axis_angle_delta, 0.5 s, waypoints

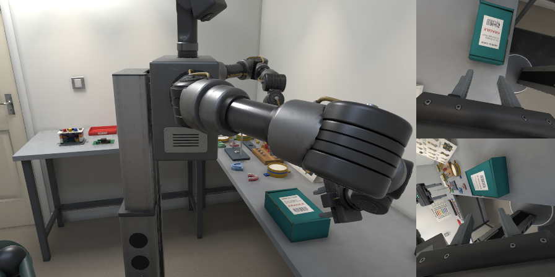R 423 -239 206, -12 78 -61, 10 -60 -79, 50. L 417 138 211, 7 -42 -90, -99 -15 0, 50. Base. Camera 75 -910 624, 5 95 -32, 100 -5 0

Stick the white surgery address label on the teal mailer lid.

right position: -0.2 0.1 0.1; rotation: -0.49 0.00 0.87 0.1
left position: -0.2 0.2 0.0
base: 0.0 0.0 0.0
